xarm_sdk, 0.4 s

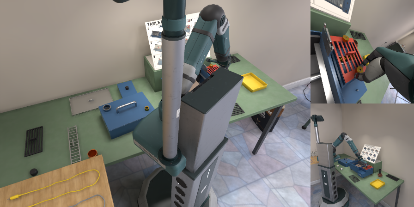R 134 -575 156, -2 -1 -100, 13 -99 1, 12, tips 15 27 125, 15 63 126, 7 45 70. Base. Camera -328 499 960, 52 -51 -69, -72 -69 -3
arm.set_servo_cartesian([134.2, -574.8, 156.3, 179.6, 1.2, 7.6])
arm.set_gripper_position(108)
arm.move_thumb(15.2, 27.0, 124.7)
arm.move_index(15.0, 63.5, 126.0)
arm.move_middle(6.9, 44.9, 69.6)
base.move(0.0, 0.0, 0.0)

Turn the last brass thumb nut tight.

arm.set_servo_cartesian([134.0, -574.6, 156.7, 179.6, 1.3, 7.5])
arm.set_gripper_position(105)
arm.move_thumb(2.3, 28.8, 124.6)
arm.move_index(28.2, 62.3, 125.8)
arm.move_middle(6.9, 44.9, 68.8)
